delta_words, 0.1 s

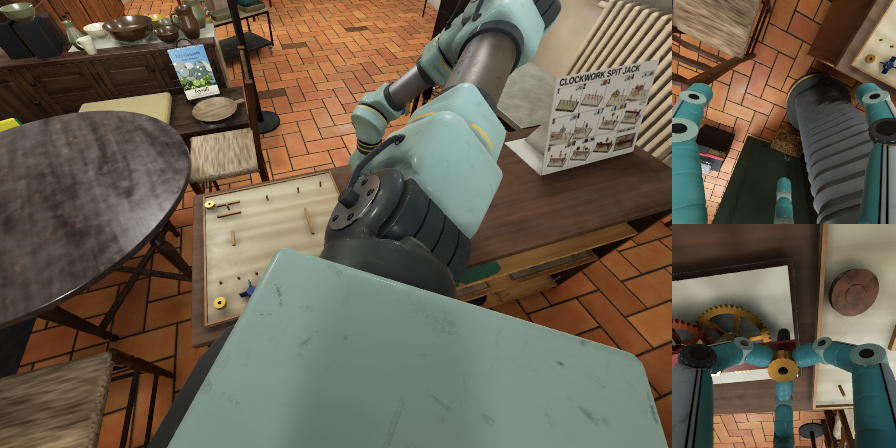R 80 571 548, 0 100 0, -96 0 29, 20, tips 0 -19 131, 16 8 131, -15 9 131. L -457 279 21, 0 100 0, 32 0 95, 142, tips 0 82 147, 71 -41 147, -71 -41 147. Base. Head -71 53. Camera 654, 0 80 60, 100 0 0

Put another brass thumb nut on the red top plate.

R left 1 cw 7 close 15t500505498i491496495m508495495 L right 0 B500500500
